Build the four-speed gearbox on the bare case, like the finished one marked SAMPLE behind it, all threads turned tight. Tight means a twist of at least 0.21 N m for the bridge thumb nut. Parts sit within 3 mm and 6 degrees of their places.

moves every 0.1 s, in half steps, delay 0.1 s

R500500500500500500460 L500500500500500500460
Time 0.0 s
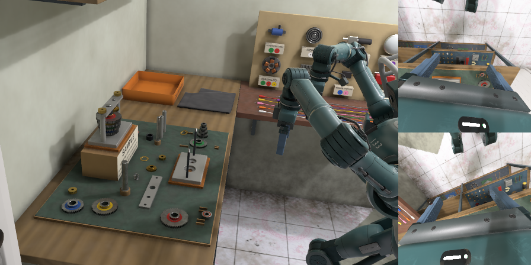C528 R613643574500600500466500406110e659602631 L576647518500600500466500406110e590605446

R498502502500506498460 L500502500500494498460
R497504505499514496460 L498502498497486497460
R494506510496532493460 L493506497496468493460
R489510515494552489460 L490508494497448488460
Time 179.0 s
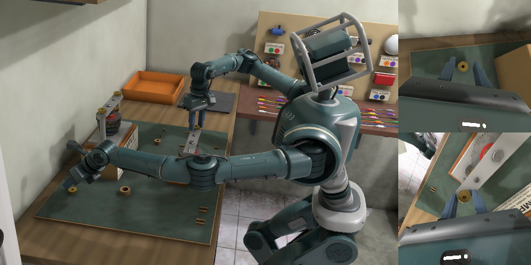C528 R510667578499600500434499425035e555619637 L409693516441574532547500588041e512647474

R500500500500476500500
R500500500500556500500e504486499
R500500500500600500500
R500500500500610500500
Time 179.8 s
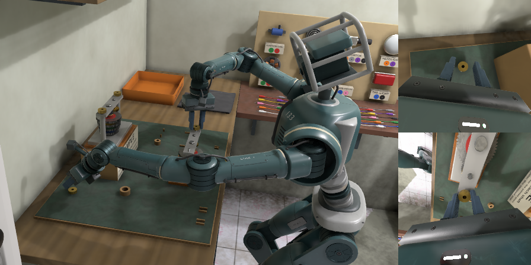C528 R510667578500600500403500475027e555616637 L409693516441574532547500588041e512647474

R500500500500610500500e507478496
R500500500500610500500
R500500500500608500500
R498500500500608502500
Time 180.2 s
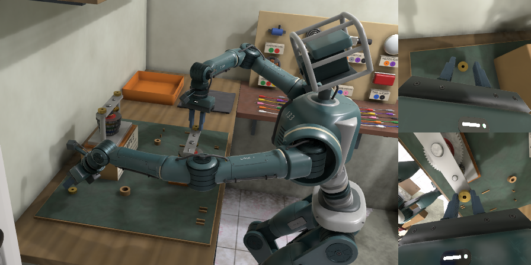C528 R510667578500600500414500550027e557612636 L409693516441574532547500588041e512647474

R498500500500610502500e508476492
R498500500500610500500
R498500500500608500500
R498500500500608502500
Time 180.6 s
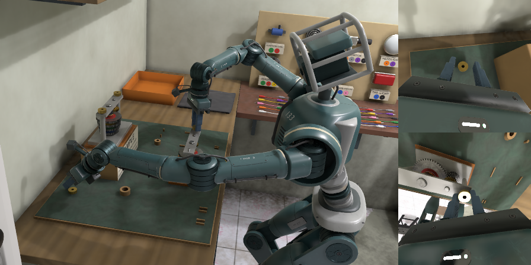C528 R510667578500600500474500597027e558608635 L410693516441574532547500588041e512647474

R498500500500608502500e510472490
R498500500500608502500
R498500500500608500500
R498500502498608500500
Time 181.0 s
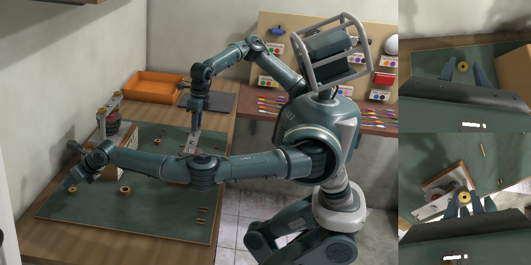C528 R510667578500600500549500587027e560603632 L409693516441574532547500588041e512647474

R498500502500610502500e513470483
R498500502500610502500
R498500502500608500500
R498500502500600500500
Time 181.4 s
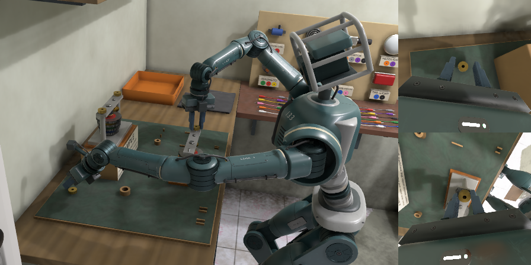C528 R510667577500600500596500527027e562597629 L409693516441574532547500588041e512647474

R498500502500566500500
hold
hold
hold
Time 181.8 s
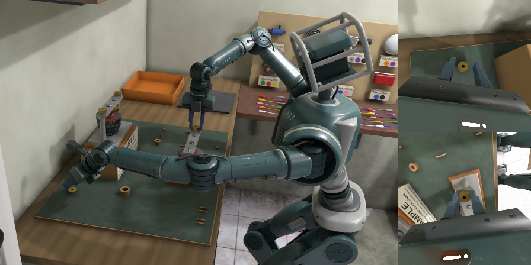C528 R510667577500600499598500479027e563594627 L409693516441574532547500588041e512647474

R498500502502456500510
R500500502502414500508
R500500502500392500500
R500500500500390500500
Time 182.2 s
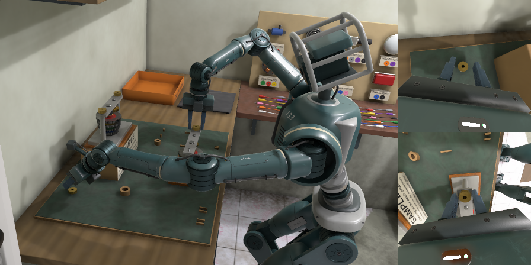C528 R510667578500600500600500508035e562596628 L409693516441574532547500588041e512647474

R500502498500390500500e491524514
R500500500500394500500
R500500500500392500500
R500500500502392500500
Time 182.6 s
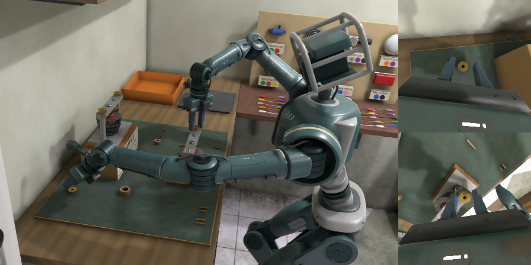C528 R510668578500600500572500570035e560602632 L409693516441574532547500588041e512647474

R500500500502392500500
R500500500500392500500
R500502500500392500500
R500500500500392500500e495516505
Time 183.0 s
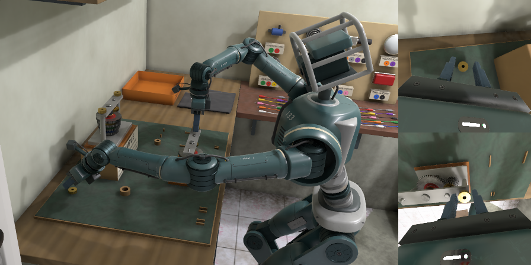C528 R510667578500600500493500600035e558607635 L409693516441574532547500588041e512647474

R502500498500392500500
R500500500500392500500
R500502500502390500500
R500500500502390500500
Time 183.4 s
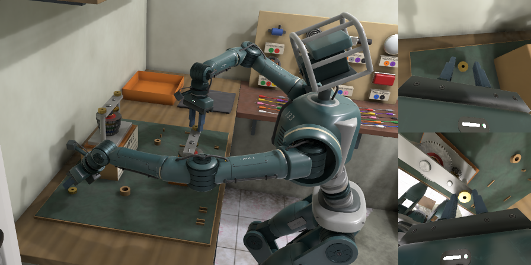C528 R510667578500600500425500566035e557611636 L409693516441574532547500588041e512647473

R502500500500392500500
R500500500500392500500
R500500500500392500500e497512503
R500500500502392500500
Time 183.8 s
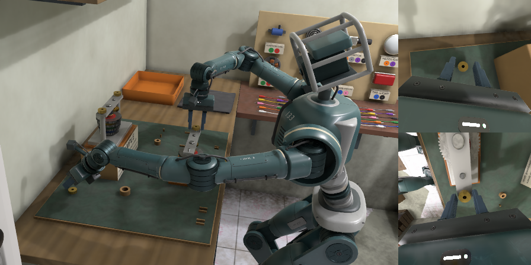C528 R510667578500600500400500494035e556616637 L409693516441574532547500588041e512647473

R500500500502390500500
R500500500500390500500
R500500500500392500500
R500500500502408500489
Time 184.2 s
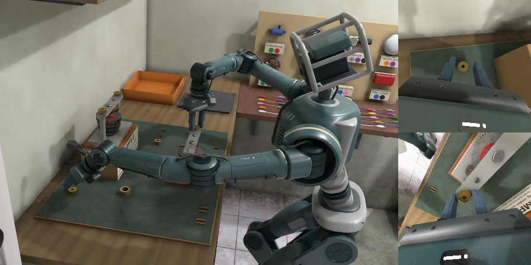C528 R510667578499600500434499425035e555619637 L409693516441574532547500588041e512647473

R500502500500478500500
R500500500500556500500e504486499
R500500500500600500500
R500500500500610500500
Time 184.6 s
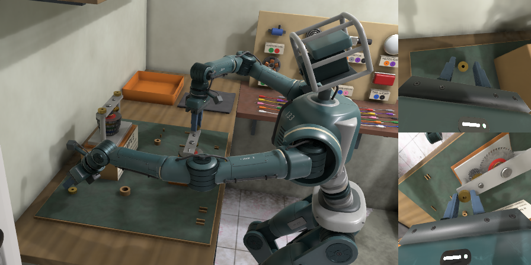C528 R510667578500600500450500414028e554620638 L409693516441574532547500588041e512647473

R500500500498610500500
R500500500498608500500
R500500500498608500500e505480497
R500500500500608500500
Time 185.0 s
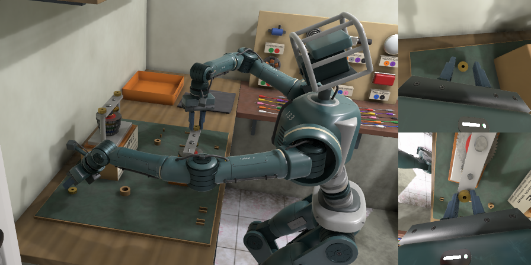C528 R510667578500600500403500474027e555617637 L409693516441574532547500588041e512647474

R500500500500608500500
R500500500500608500500
R500500500500610500500e507478494
R500500500498610500500
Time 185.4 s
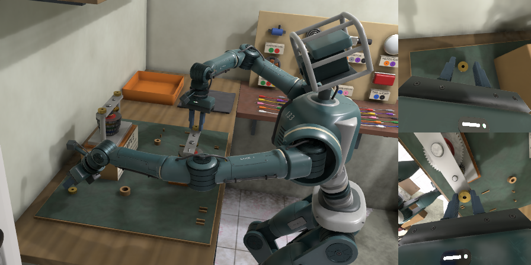C528 R510668578500600500413500550027e556613636 L409693516441574532547500588041e512647474

R498500500500610500500
R498500500500608500500
R498500500500608502500e510472490
R498500500500608502500
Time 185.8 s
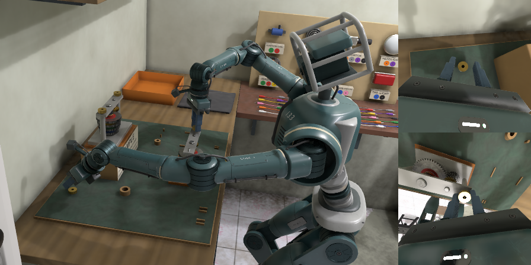C528 R510668578501600500474500597027e558609635 L409693516441574532547500588041e512647474

R498500500500608500500
R498500500500610500500
R498500500500610502500
R498500502500608502500e511470485
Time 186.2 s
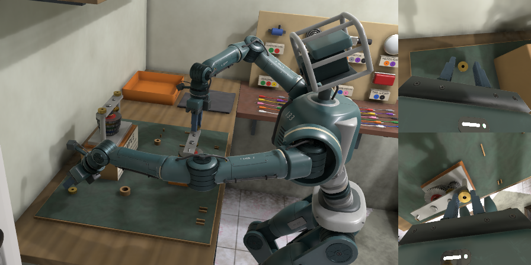C528 R510668578500600500549500587027e559604633 L409693516441574532547500588041e512647474

R498500502500608502500
R498500502500608500500
R498500502498608500500
R498500502500594502510
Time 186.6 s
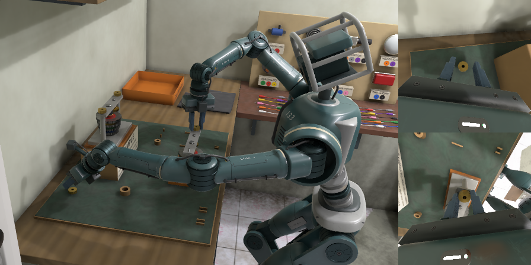C528 R510668578500600500596500527027e561598630 L409693516441574532547500588041e512647474

R498500502500522502508
R500500500500444500500
R502502500502400498500
R500500498502390500500
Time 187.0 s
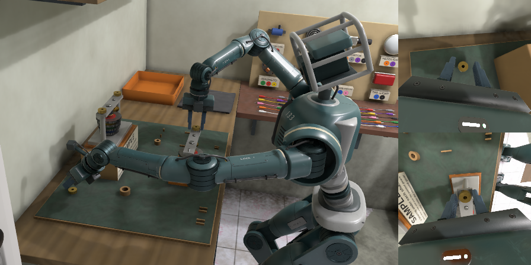C528 R510668578500600500600500508035e562597629 L409693516441574532547500588041e512647474

R500500498500390500500
R500500500500392500500e493522514
R500500502500392500500
R500500500500390500500
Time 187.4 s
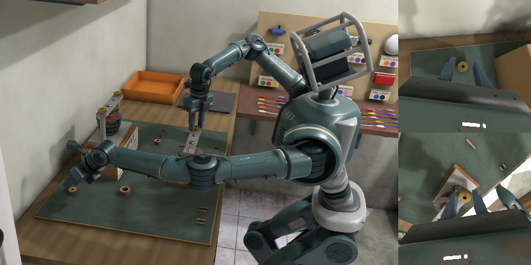C528 R510668578500600500565500576035e560603632 L409693516441574532547500588041e512647474

R500500500502392500500
R500500500502392500500
R500500500500392500500
R500500500500390500500e495518507
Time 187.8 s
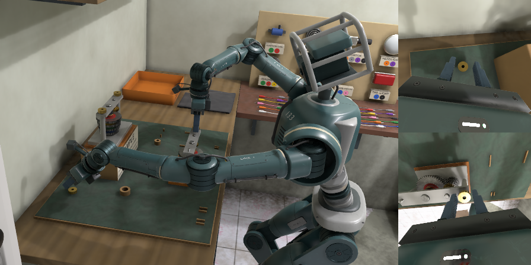C528 R510668578500600500493500600035e558608634 L409693516441574532547500588041e512647474

R500500500500392500500
R502500498502392500500
R500502500500392500500
R500500500500392500500
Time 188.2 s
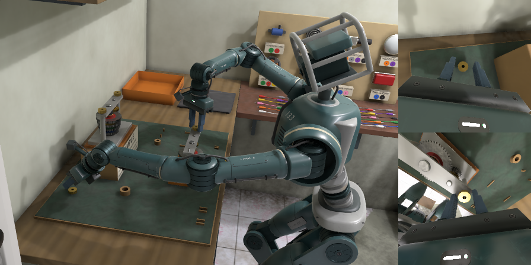C528 R510668578500600500425500566035e557612636 L409693516441574532547500588041e512647473

R500500500500392500500
R500500500502392500500
R500500500502390500500e496512501
R500500500500392500500
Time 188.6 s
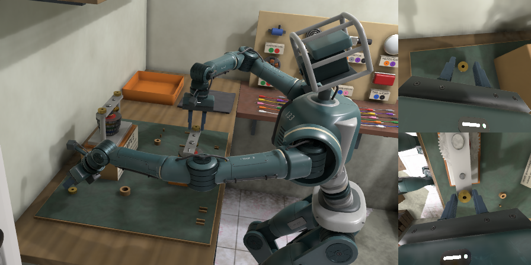C528 R510668578500600500400500494035e555616637 L409693516441574532547500588041e512647473

R500500500500392500500
R500502500502392500500
R500500500502392500500
R500500500502398500500
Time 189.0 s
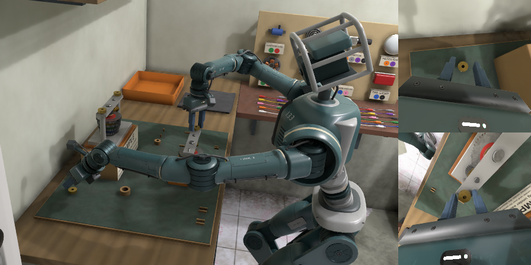C528 R510668578500600500433500426035e555620638 L409693516441574532547500588041e512647473

R500500500500434500500
hold
R500500500500496500500
hold
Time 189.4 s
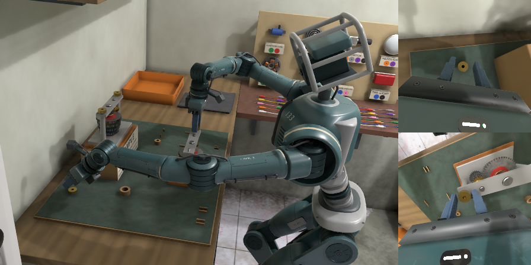C528 R510668578499600500476500403035e554622638 L409693516441574532547500588041e512647473

R500500500500506500489
R500500500500544500500e502488498
R500500500500584500500
R500500500500604500500
